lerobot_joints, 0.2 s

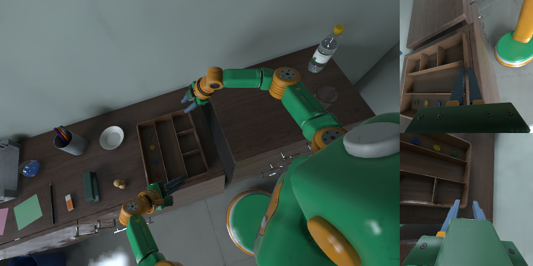R joints 73 50 -71 78 74 -59 -23, 536 -233 88, 52 17 -84, 67 -68 28, 31. L joints 77 23 -97 47 -47 72 -132, 418 37 34, -19 -64 -74, -64 65 -40, 8. Torso joints 777. Camera 232 66 784, 26 -29 -92, -88 -46 -10
{"right_j1.pos": 72.7, "right_j2.pos": 50.4, "right_j3.pos": -71.4, "right_j4.pos": 77.6, "right_j5.pos": 73.7, "right_j6.pos": -59.3, "right_j7.pos": -22.7, "right_grip.pos": 39, "left_j1.pos": 76.7, "left_j2.pos": 22.6, "left_j3.pos": -96.7, "left_j4.pos": 46.6, "left_j5.pos": -46.6, "left_j6.pos": 71.8, "left_j7.pos": -132.4, "left_grip.pos": 10, "t1.pos": 776.7}

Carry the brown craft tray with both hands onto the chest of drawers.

{"right_j1.pos": 69.9, "right_j2.pos": 45.8, "right_j3.pos": -71.9, "right_j4.pos": 70.4, "right_j5.pos": 72.8, "right_j6.pos": -54.8, "right_j7.pos": -26.0, "right_grip.pos": 39, "left_j1.pos": 76.5, "left_j2.pos": 23.3, "left_j3.pos": -96.4, "left_j4.pos": 47.7, "left_j5.pos": -46.6, "left_j6.pos": 70.9, "left_j7.pos": -132.8, "left_grip.pos": 9, "t1.pos": 776.8}
